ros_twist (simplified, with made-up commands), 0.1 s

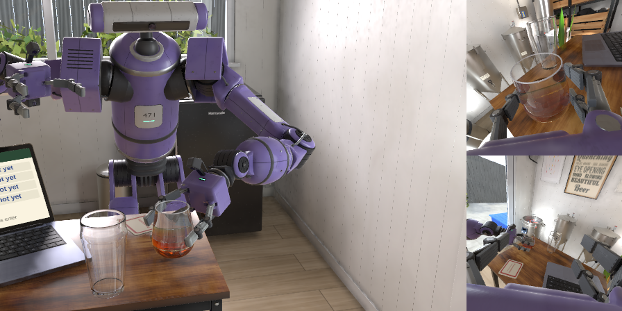R 491 -241 1206, 85 51 -16, 51 -86 -2, 128. L 736 -13 957, 65 -67 -35, -72 -70 0, 88. Camera 1777 -131 1468, -92 22 -31, 23 97 1

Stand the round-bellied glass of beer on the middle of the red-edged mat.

right_twist: {linear: {x: 0.000, y: 0.000, z: 0.000}, angular: {x: 0.00, y: 0.00, z: 0.00}}
right_gripper: {position: 0.128}
left_twist: {linear: {x: -0.069, y: -0.032, z: 0.113}, angular: {x: 0.12, y: -0.02, z: -0.09}}
left_gripper: {position: 0.079}
